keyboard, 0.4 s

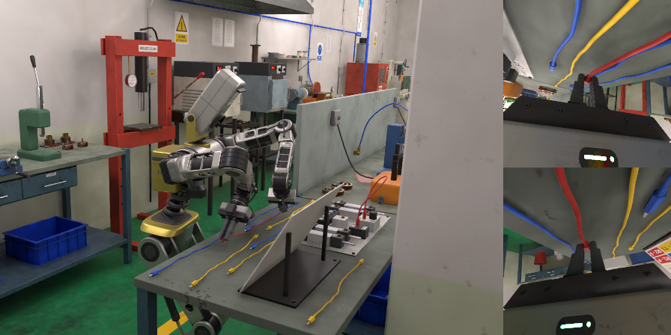R -73 636 1668, -33 74 -59, 87 -2 -50, 13. L 159 631 2014, 14 74 66, -98 2 19, 12. Base. Camera 672, 1 22 98, 100 -4 0

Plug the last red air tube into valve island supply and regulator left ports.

R> d39 r13 w23 i10 e4 l9 x13 L> d23 r38 s6 k13 q7 l4 x12
